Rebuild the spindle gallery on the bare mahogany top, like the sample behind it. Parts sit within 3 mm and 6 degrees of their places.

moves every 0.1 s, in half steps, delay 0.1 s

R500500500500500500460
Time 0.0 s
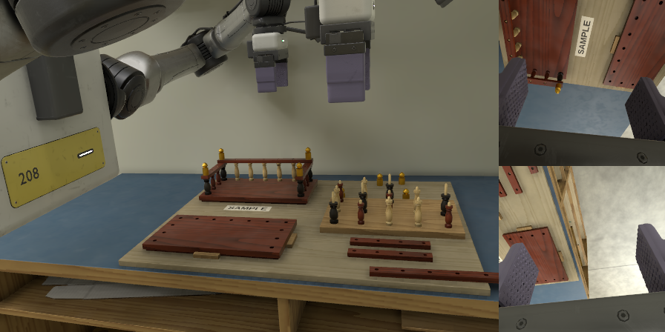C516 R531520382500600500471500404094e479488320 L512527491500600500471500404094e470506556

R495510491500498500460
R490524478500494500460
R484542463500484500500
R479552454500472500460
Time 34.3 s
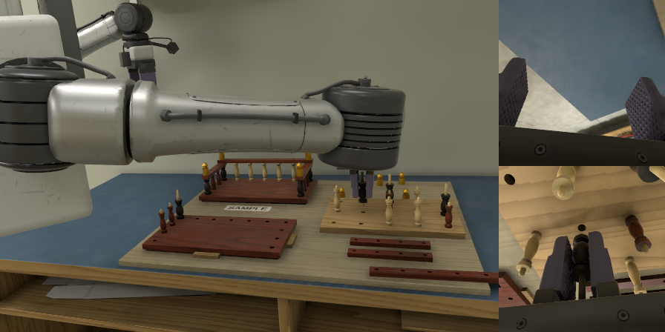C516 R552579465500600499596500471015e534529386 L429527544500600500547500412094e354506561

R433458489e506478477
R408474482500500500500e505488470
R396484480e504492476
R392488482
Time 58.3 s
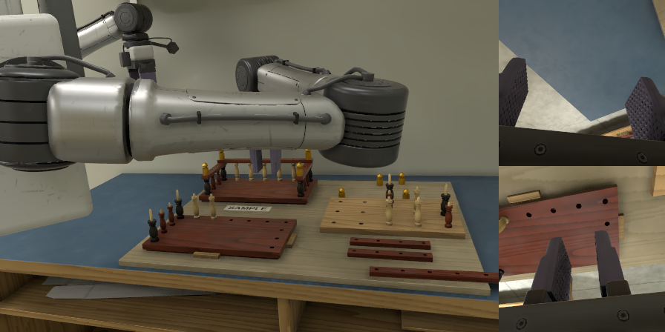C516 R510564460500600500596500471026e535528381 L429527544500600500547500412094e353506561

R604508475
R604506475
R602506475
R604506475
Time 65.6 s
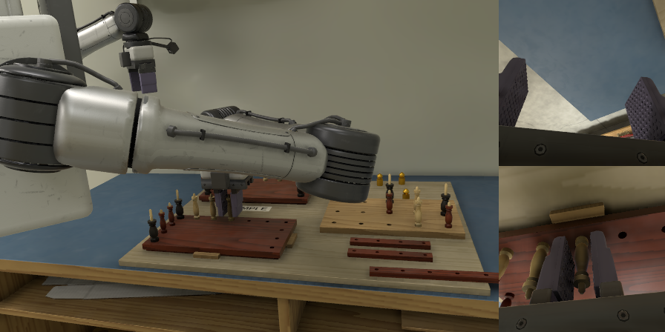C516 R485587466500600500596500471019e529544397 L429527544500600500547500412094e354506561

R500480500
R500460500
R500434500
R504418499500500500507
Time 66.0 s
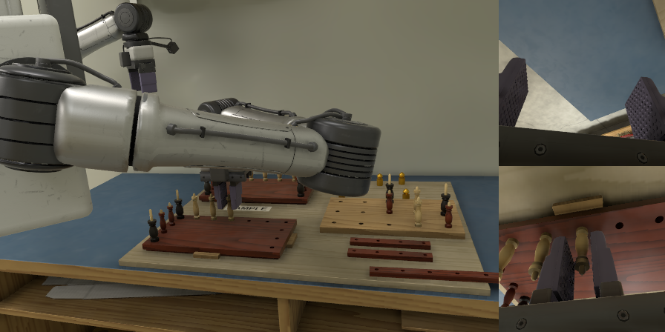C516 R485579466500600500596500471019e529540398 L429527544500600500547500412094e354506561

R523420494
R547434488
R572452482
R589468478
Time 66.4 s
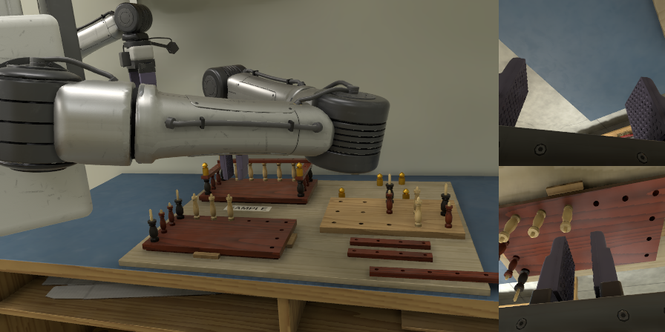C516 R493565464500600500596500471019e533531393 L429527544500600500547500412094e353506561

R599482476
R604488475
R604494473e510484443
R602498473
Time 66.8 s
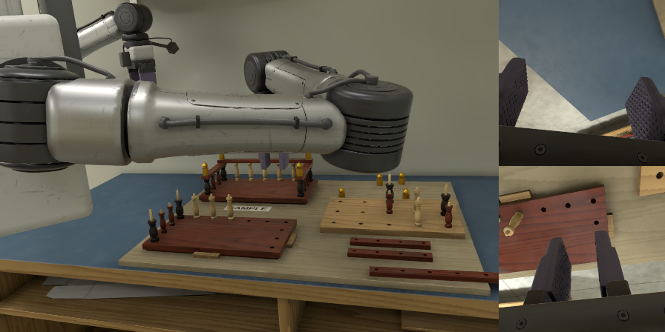C516 R514562459500600500596500471026e535528380 L429527544500600500547500412094e353506561

R604502475
R604504475
R602504475
R602506475
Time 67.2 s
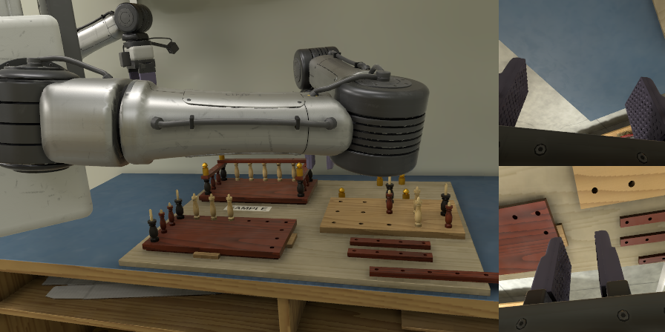C516 R536562453500600500596500471026e536527372 L429527544500600500547500412094e354506561

R602508475
R602512475
R601516477
R599520476
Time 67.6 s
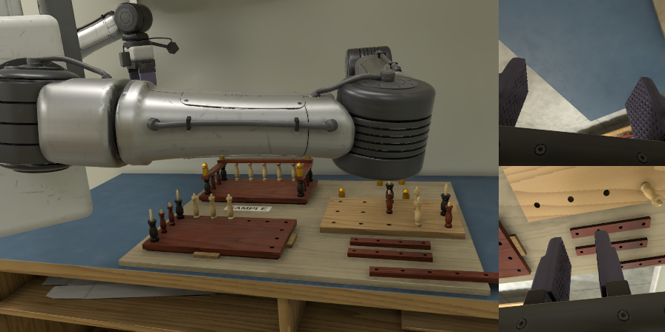C516 R558564448500600500596500471026e536527369 L429527544500600500547500412094e354506561

R591530479e501498508
R576538482
R546542490
R517540497
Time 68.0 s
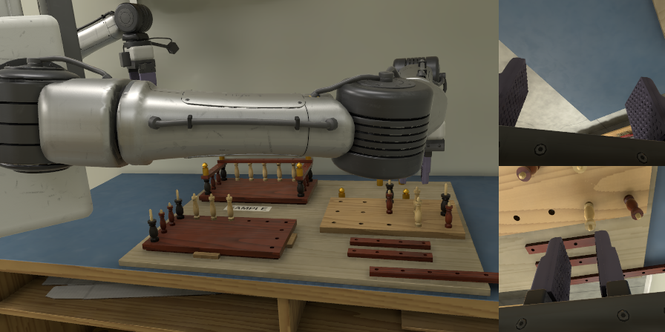C516 R573571444500600500596500471026e536528371 L430527544500600500547500412094e354506561

R502526502
hold
hold
R500500500
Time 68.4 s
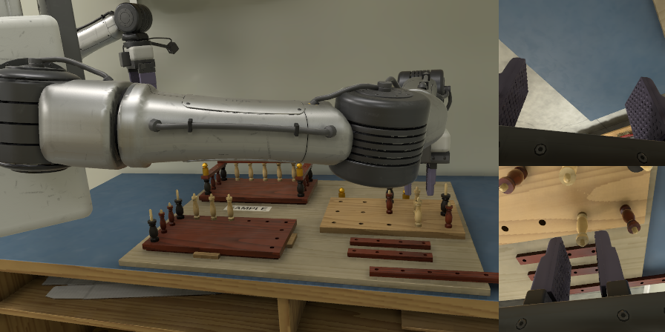C516 R574575444500600500596500471026e536530372 L429527544500600500547500412094e354506561

R500502500
R498514500
R500530498
R500546498
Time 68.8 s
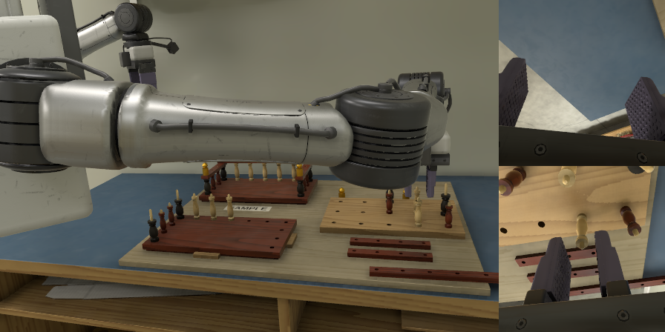C516 R574578444500600500596500471026e535531371 L429527544500600500547500412094e354506561

R500554500
R498546500
R500530500
R500514500
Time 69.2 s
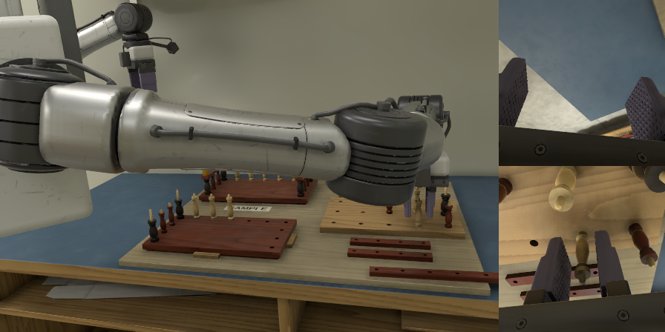C516 R573587444500600500596500471026e535536372 L429527544500600500547500412094e354506561

hold
R500500500
R500500498500500500474
hold
R500500500
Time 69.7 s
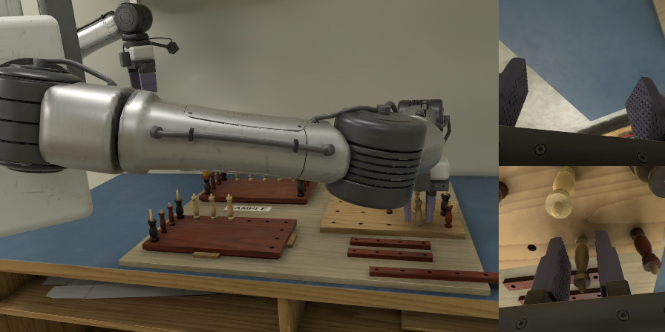C516 R574587444500600500596500471026e535536372 L429527544500600500547500412094e354506561

hold
hold
hold
hold
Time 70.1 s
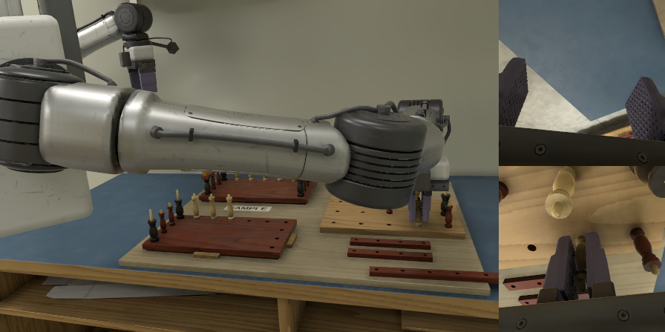C516 R574587444500600500596500471011e535536372 L429527544500600500547500412094e354506561

hold
R500486500
R500472500
R498458502
R489456502
R462462510
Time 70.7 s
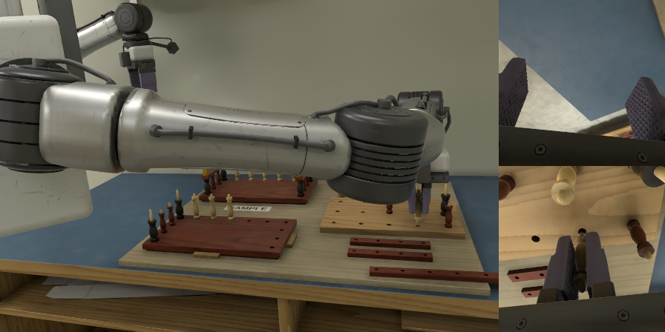C516 R573581444500600500596500471011e535533371 L429527544500600500547500412094e354506561

R432472517e502488488
R409480523e501494492
R401486524e501498496
R396490525e500502502
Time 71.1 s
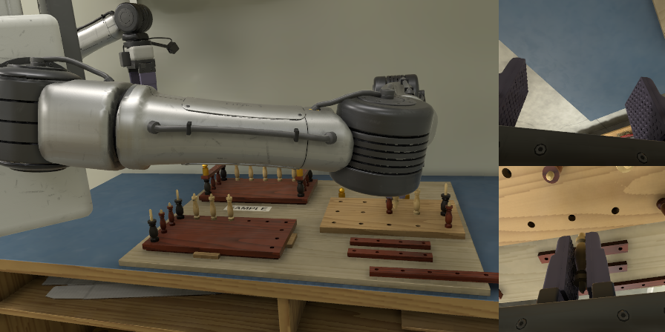C516 R558575448501600500596499471011e535532369 L429527544500600500547500412094e353506561

R396492525
R394496525
R394498527
R394496527
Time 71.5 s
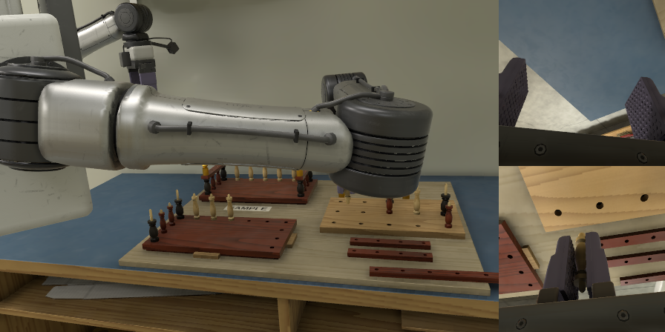C516 R537574452501600500596499471011e535533372 L429527544500600500547500412094e353506561

R396496527
R396498525
R396502525
R396506525e493508554
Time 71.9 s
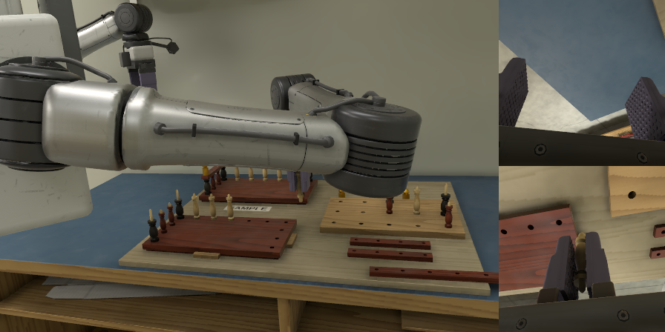C516 R515573458501600500596500471011e534536380 L429527544500600500547500412094e353506561

R400508526
R419514521
R443522515
R470530507
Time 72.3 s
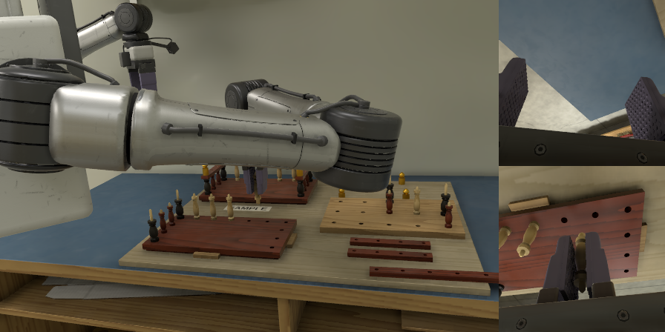C516 R496576463500600500596500471011e532538390 L429527544500600500547500412094e354506561

R490532500
R500522498
hold
hold
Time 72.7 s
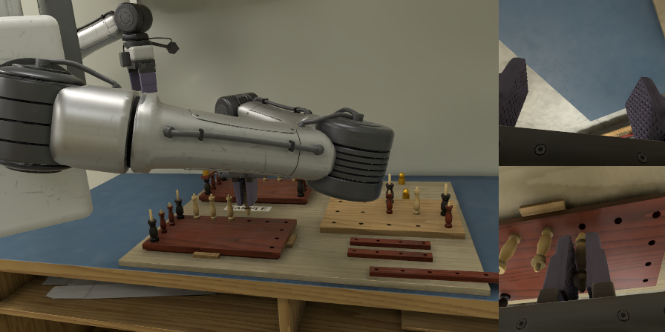C516 R494581463500600500596500471011e531541390 L429527544500600500547500412094e354506561

hold
R500506502
R502514502
R500518500
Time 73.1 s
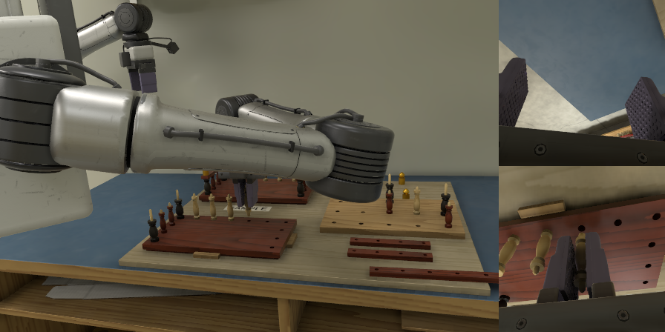C516 R494582463500600500596500471011e531542391 L429527544500600500547500412094e354506561

R500516500
R500516500
R500516500
R500518500
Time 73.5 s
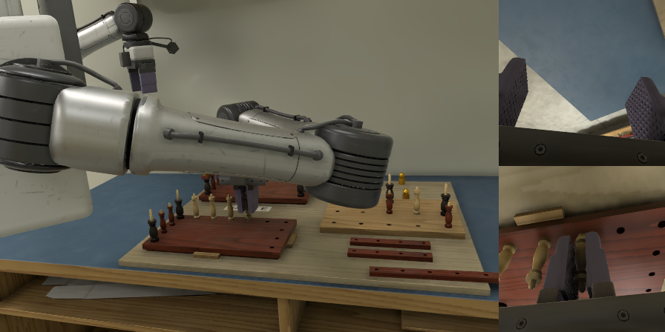C516 R494585463500600500596500471011e531543390 L429527544500600500547500412094e354506561

R500520500
R500522500
R500522500
hold
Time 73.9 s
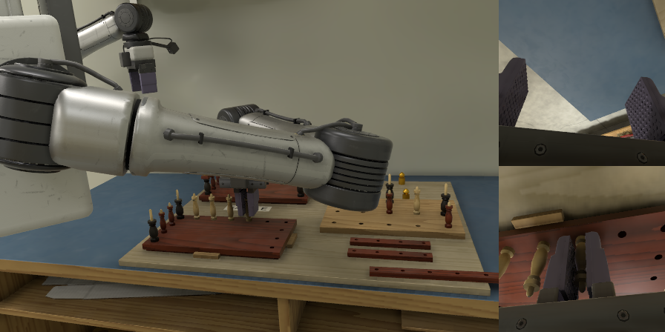C516 R494586463500600500596500471011e530544390 L429527544500600500547500412094e354506561

hold
R500508500
R500502500500500500510
R500502500500500500508
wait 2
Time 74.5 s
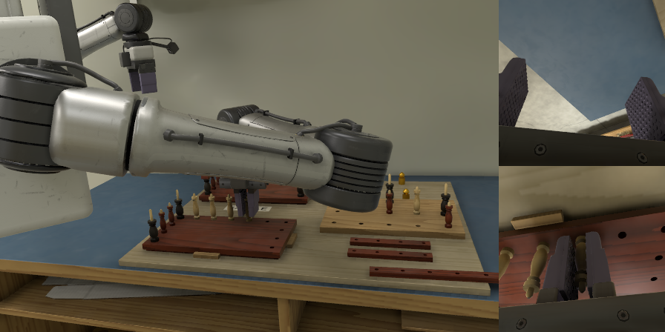C516 R494587463500600500596500472020e530545390 L429527544500600500547500412094e354506561

R500496500
R500478500
R500454500
R502424500
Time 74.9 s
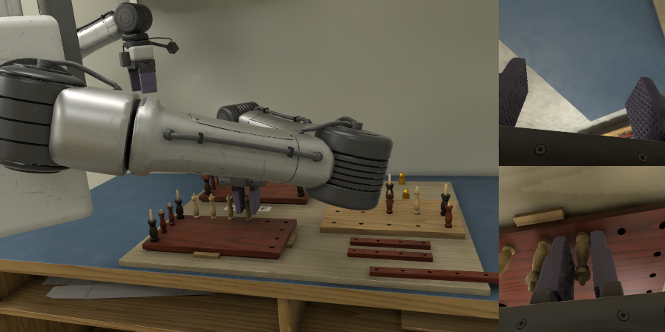C516 R494582463500600500596500471019e531542391 L429527544500600500547500412094e354506561

R506406499500500500507
R525414498
R549438498
R580468495
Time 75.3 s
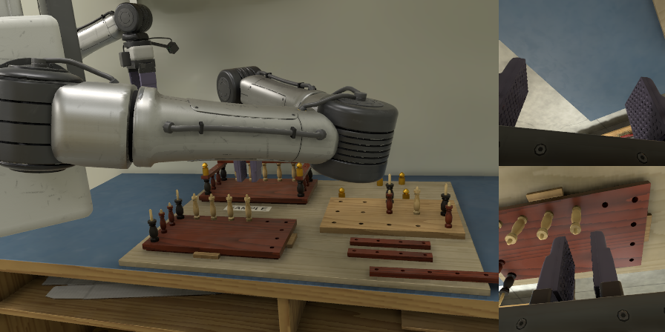C516 R499565463500600500596500471019e533533390 L429527544500600500547500412094e354506561

R603490493
R613500493e509484459
R615502493
R615502493
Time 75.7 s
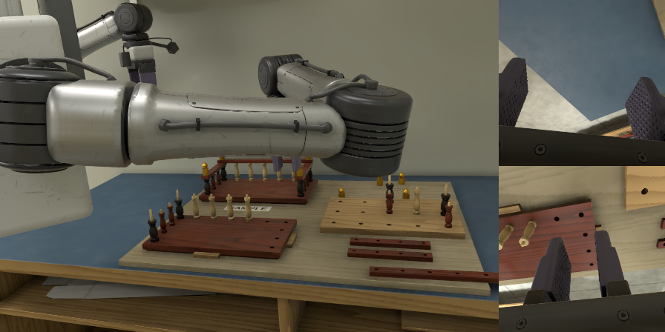C516 R521564462500600500596500471026e535529382 L429527544500600500547500412094e354506561

R613504493
R613504493
R612504495
R612502495
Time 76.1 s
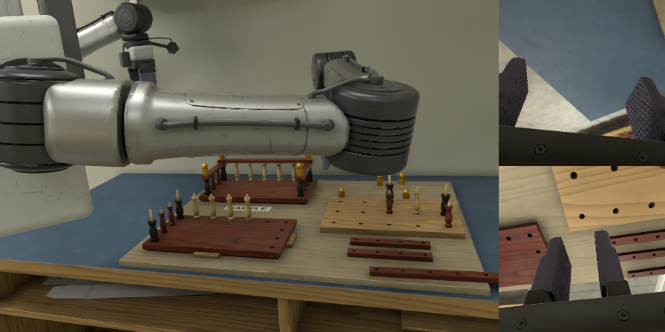C516 R545565460499600500596501471026e535528380 L429527544500600500547500412094e354506561

R614502495
R614502495
R610506494e498482536
R592520495
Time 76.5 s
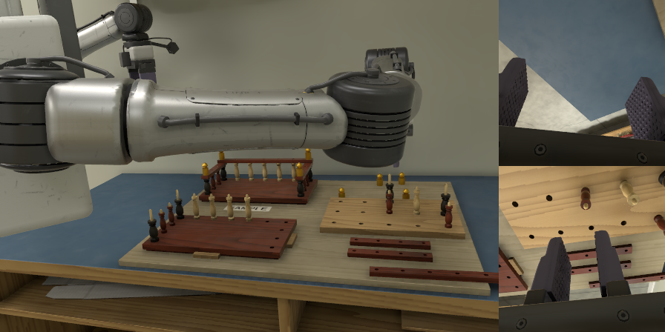C516 R568565459499600500596501471026e535526385 L429527544500600500547500412094e354506561

R569534498
R535546500
R512548502
R500534502
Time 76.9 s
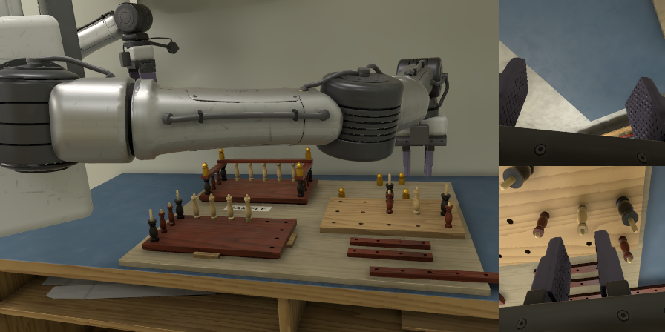C516 R578573458500600500596500471026e534528389 L429527544500600500547500412094e354506561

hold
hold
hold
R500514498
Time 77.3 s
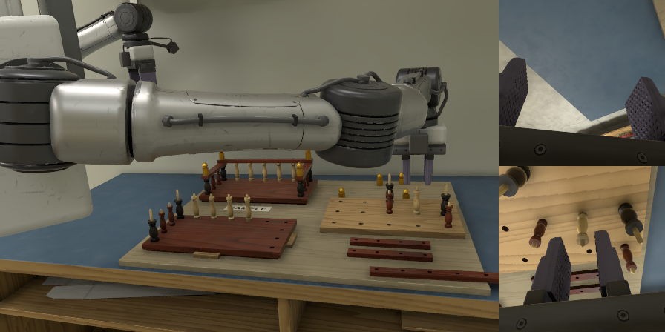C516 R578575458500600500596500471026e534529389 L429527544500600500547500412094e354506561

R500530498
R500548498
R500554500
R500546500
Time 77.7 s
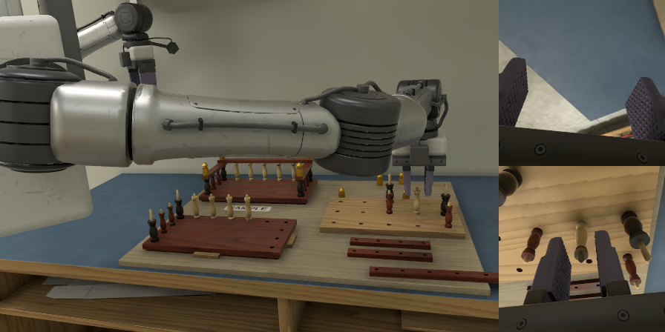C516 R578583458500600500596500472026e533534390 L429527544500600500547500412094e354506561

R500532500
R500514500
hold
hold
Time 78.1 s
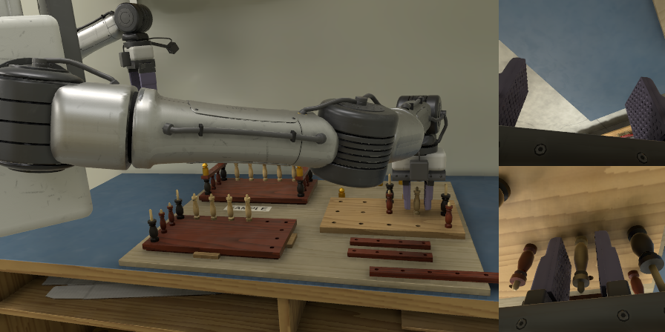C516 R578587458500600500596500471026e533536390 L429527544500600500547500412094e354506561

R500500500500500500474
hold
hold
hold
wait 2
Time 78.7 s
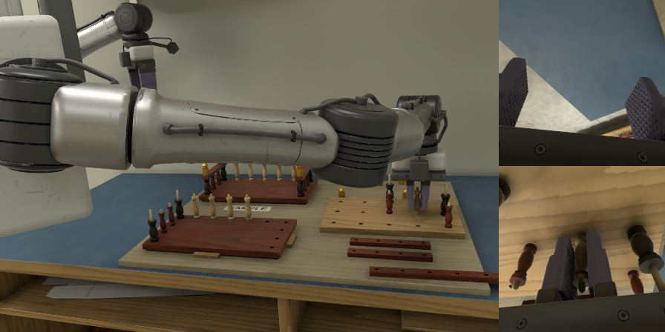C516 R578587458500600500596500471011e533536390 L429527544500600500547500412094e354506561

hold
hold
R500484500
R500468502
R500452502
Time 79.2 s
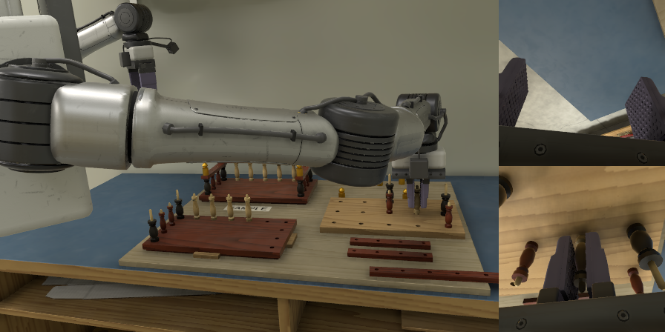C516 R578584458500600500596500472011e533534390 L429527544500600500547500412094e354506561

R492448501e508470491
R465454500
R433468501
R406480502
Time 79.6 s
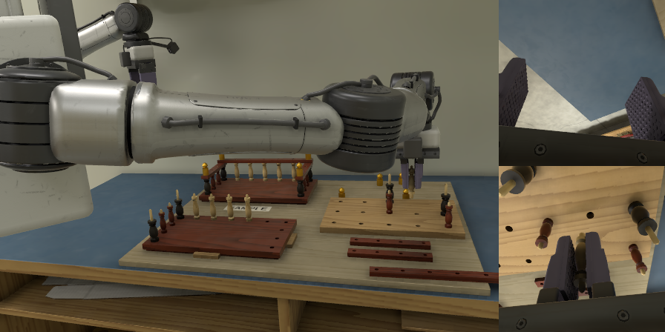C516 R571575458501600500596499471011e534530385 L430527544500600500547500412094e354506561

R392488502
R388492503
R386494503e501504480
R386498505
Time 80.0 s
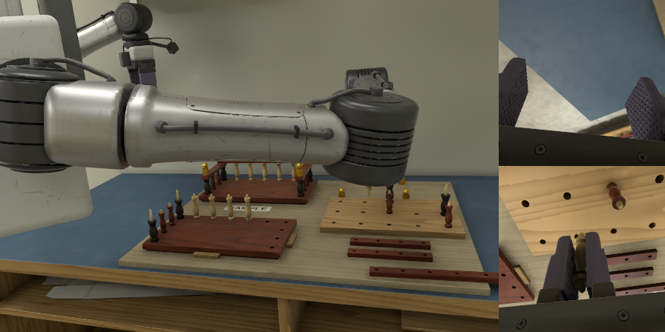C516 R548573459501600500596499471011e535532378 L429527544500600500547500412094e354506561

R386500503
R386502503
R386502505
R386504505
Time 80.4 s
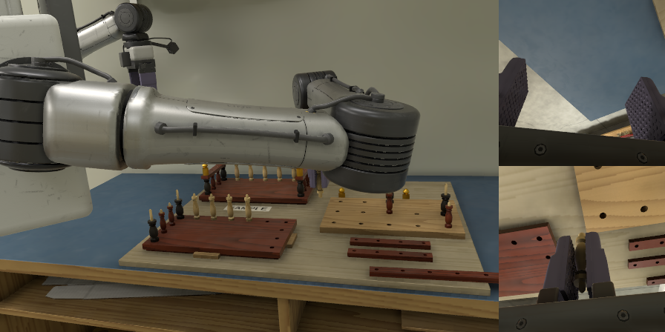C516 R525573460501600500596499471011e535534379 L429527544500600500547500412094e353506561

R390510506
R406518504
R429526502e494514521
R459532501e494516513
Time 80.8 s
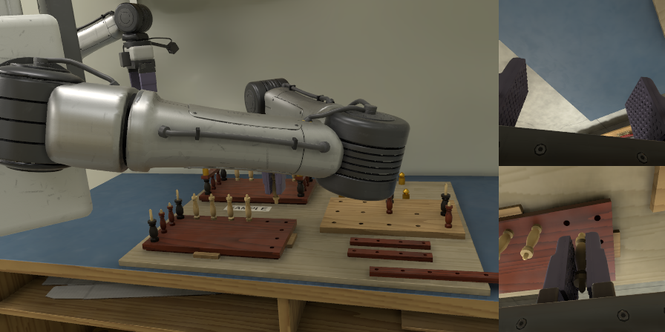C516 R505576460500600500596500471011e533538384 L429527544500600500547500412094e354506561

R488534500
R498524500
hold
hold
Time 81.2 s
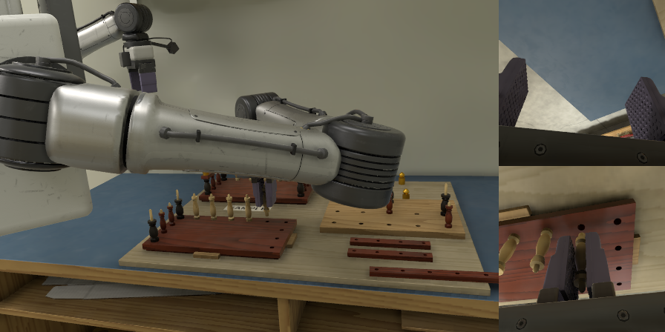C516 R503581460500600500596500471011e532541384 L429527544500600500547500412094e353506561

hold
R500506502
R500514502
R500518500
R500516500
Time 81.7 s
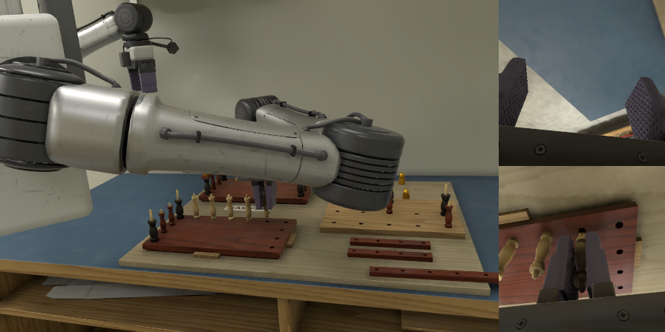C516 R503583460500600500596500471011e532542384 L429527544500600500547500412094e353506561

R500516500
R500516500
R500518500
R500522500
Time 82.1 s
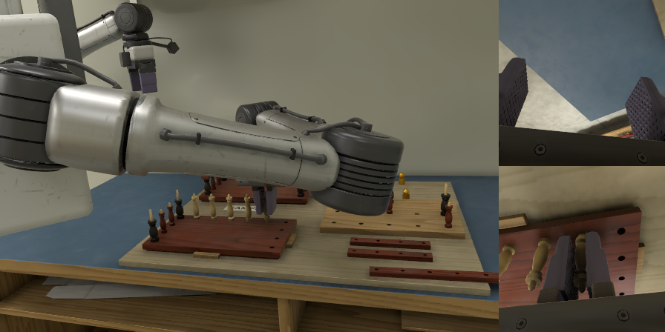C516 R503585460500600500596500471011e532543384 L430527544500600500547500412094e353506561

R500522500
R500520500
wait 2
R498510500
R498502500498500500510
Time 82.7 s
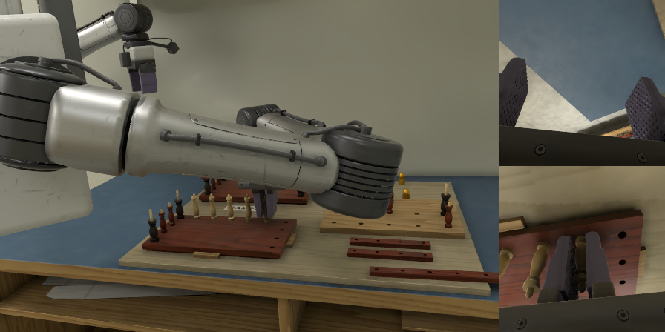C516 R503586460500600500596500471011e532544384 L430527544500600500547500412094e353506561

R498502500498500500508
R498502500500500500500
R500500500
R500496500
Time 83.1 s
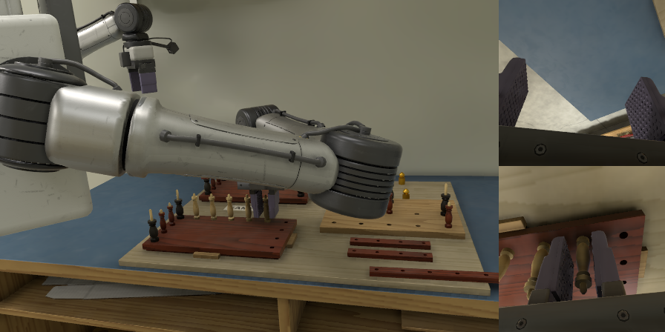C516 R503587460500600500596500471020e532544384 L429527544500600500547500412094e353506561

R502480500
R500460500
R500434500
R504416501500500500509
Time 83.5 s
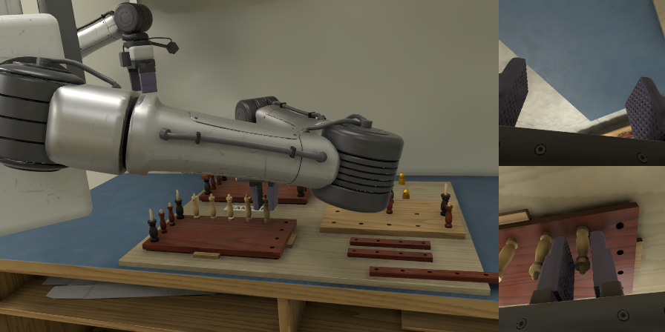C516 R503579460500600500596500471019e533540385 L429527544500600500547500412094e353506561

R523416506
R545430512
R570452518
R590470521
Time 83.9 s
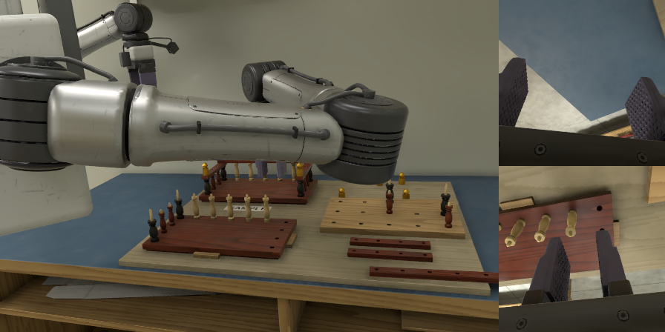C516 R512564463500600500596500472028e534532385 L429527544500600500547500412094e353506561

R602486523e504474503
R603496526
R603504526
R601506525
